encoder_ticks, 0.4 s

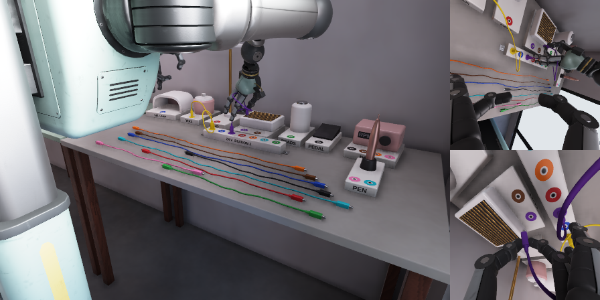R joints 91 18 -95 73 -63 -6 -9, 692 -12 901, 32 25 -91, -87 46 -18, 4, tips 0 -11 143, 23 79 145, 0 11 146, -23 77 145. L joints 117 67 -111 117 -49 21 -104, 532 192 1032, 24 -59 -77, 20 -75 64, 39, tips 0 29 129, 23 -100 131, 0 -28 130, -23 -103 129. Torso joints 690. Base. Camera -255 -529 1180, 77 50 -39, 54 -84 -1
3079,2248,973,2884,1334,1984,1949,4,0,-11,143,23,79,145,0,11,146,-23,77,145,3384,2816,785,3381,1488,2289,863,39,0,29,129,23,-100,131,0,-28,130,-23,-103,129,690,0,0,2048

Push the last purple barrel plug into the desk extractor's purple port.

3014,2199,1024,2803,1306,1925,2218,0,0,25,117,23,79,145,0,-42,96,-23,77,145,3445,2946,786,3469,1359,2236,673,39,0,30,129,23,-103,128,0,-27,130,-23,-103,129,690,0,0,2048
